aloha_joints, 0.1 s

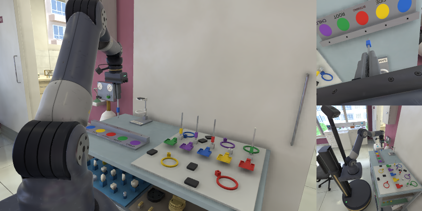R joints -34 42 55 -3 78 34, 542 309 194, 10 0 -99, -2 100 -1, 4. Torso joints 492. Base. Camera -121 -366 383, 81 53 -24, 55 -83 4
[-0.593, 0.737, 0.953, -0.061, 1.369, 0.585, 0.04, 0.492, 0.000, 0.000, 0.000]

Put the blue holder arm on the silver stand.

[-0.674, 0.819, 0.821, -0.063, 1.421, 0.663, 0.00, 0.492, 0.000, 0.000, 0.000]
